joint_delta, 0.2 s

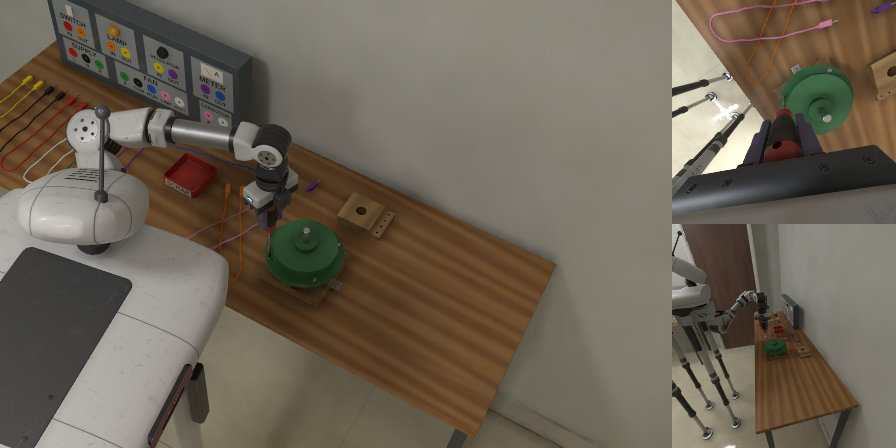R joints -44 113 66 123 58 96 32, 557 -147 215, 0 0 -100, 89 -46 0, 32. Torso joints 552. Base. Camera -461 -525 1569, 61 14 -78, 32 -94 8

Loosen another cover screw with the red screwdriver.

R498503506501496491185468 B500500500
